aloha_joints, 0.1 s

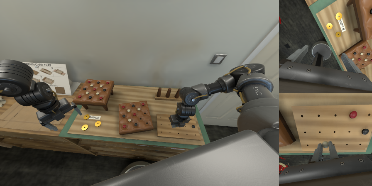R joints 79 54 -119 129 -63 -28 -11, 322 -334 97, 0 0 -100, -15 -99 0, 22. L joints 112 40 -117 125 -70 7 21, 440 271 284, 0 0 -100, 48 -88 0, 110. Torso joints 907. Base. Head -16 49. Camera 125 -22 750, 64 -18 -75, -27 -96 0
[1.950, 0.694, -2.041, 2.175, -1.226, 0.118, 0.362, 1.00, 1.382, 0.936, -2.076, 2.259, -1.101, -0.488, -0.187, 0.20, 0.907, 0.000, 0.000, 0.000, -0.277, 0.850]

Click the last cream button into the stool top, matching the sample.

[1.949, 0.694, -2.042, 2.173, -1.225, 0.118, 0.360, 1.00, 1.403, 0.769, -2.037, 2.209, -1.151, -0.433, -0.045, 0.00, 0.907, 0.000, 0.000, 0.000, -0.276, 0.850]
